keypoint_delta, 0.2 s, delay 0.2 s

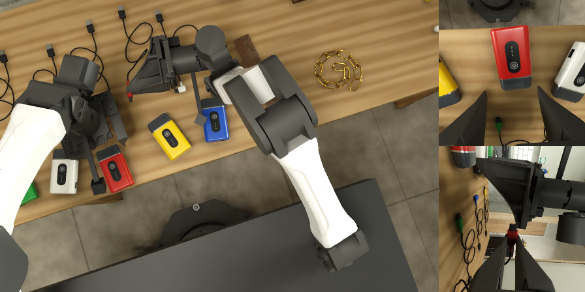R -184 785 213, -98 -2 -19, 2 -100 1, 13. L -249 831 96, -2 100 -2, -93 -2 -37, 73. Camera 1670, -1 99 12, 100 1 0

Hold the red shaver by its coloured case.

R500500500500490500500510500 L503500482499501499499501498
